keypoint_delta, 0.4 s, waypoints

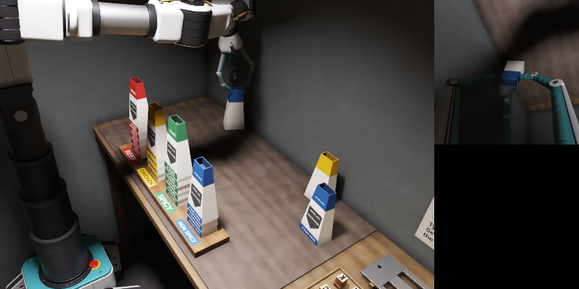R 95 612 1275, 21 97 14, -91 14 39, 69, tips 0 -40 199, 36 20 200, -35 20 200. Base. Camera 1616, 2 58 82, 100 -3 0

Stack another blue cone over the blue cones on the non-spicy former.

R500545500476504510525496489t500515500i486493500m513493500 B500500500
